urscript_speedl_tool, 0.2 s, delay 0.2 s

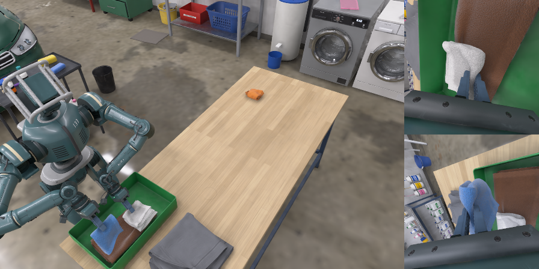R -461 1109 615, 48 82 -33, -67 58 47, 11. L -414 1295 811, 50 78 -38, -64 62 45, 10. Base. Camera 1350, -3 69 72, 100 4 0

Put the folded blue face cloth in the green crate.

speedl(in_tool([0.000, 0.000, 0.000, 0.00, 0.00, 0.00]), a=5) # right
rq_move(241) # right
speedl(in_tool([-0.001, 0.008, -0.003, -0.04, 0.00, 0.00]), a=5) # left
rq_move(241) # left
set_base([0.000, 0.000, 0.00])
